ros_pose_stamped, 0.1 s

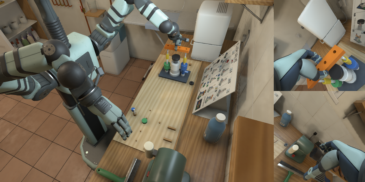R 538 -188 418, 0 0 -100, 100 0 0, 81, tips 13 -10 103, 18 89 104, 3 90 105, -11 90 102. L 417 501 236, -1 1 -100, 18 -98 -1, 27, tips 13 -18 105, 20 -57 105, 6 -58 105, -9 -35 47. Base. Camera 786 -354 883, -44 50 -75, 81 57 -9
right_pose: {position: {x: 0.5375, y: -0.1882, z: 0.4178}, orientation: {x: -0.707, y: -0.707, z: 0.001, w: 0.000}}
right_gripper: {position: 0.0806}
right_thumb: {thumb_x: 0.0125, thumb_y: -0.0103, thumb_z: 0.1033}
right_index: {index_x: 0.0177, index_y: 0.0890, index_z: 0.1043}
right_middle: {middle_x: 0.0033, middle_y: 0.0896, middle_z: 0.1053}
right_ring: {ring_x: -0.0105, ring_y: 0.0899, ring_z: 0.1022}
left_pose: {position: {x: 0.4171, y: 0.5014, z: 0.2363}, orientation: {x: -0.996, y: -0.090, z: 0.004, w: 0.004}}
left_gripper: {position: 0.0266}
left_thumb: {thumb_x: 0.0127, thumb_y: -0.0182, thumb_z: 0.1045}
left_index: {index_x: 0.0203, index_y: -0.0574, index_z: 0.1051}
left_middle: {middle_x: 0.0057, middle_y: -0.0575, middle_z: 0.1052}
left_ring: {ring_x: -0.0086, ring_y: -0.0355, ring_z: 0.0472}
base: {forward: 0.0000, left: 0.0000, turn_left: 0.000}

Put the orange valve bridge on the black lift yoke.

right_pose: {position: {x: 0.5375, y: -0.1882, z: 0.4178}, orientation: {x: -0.707, y: -0.707, z: 0.001, w: 0.001}}
left_pose: {position: {x: 0.4166, y: 0.4997, z: 0.2355}, orientation: {x: -0.996, y: -0.086, z: 0.004, w: 0.004}}
left_gripper: {position: 0.0119}
left_thumb: {thumb_x: 0.0145, thumb_y: -0.0392, thumb_z: 0.0984}
left_index: {index_x: 0.0189, index_y: -0.0471, index_z: 0.1024}
left_middle: {middle_x: 0.0052, middle_y: -0.0460, middle_z: 0.1014}
base: {forward: 0.0001, left: -0.0001, turn_left: 0.000}
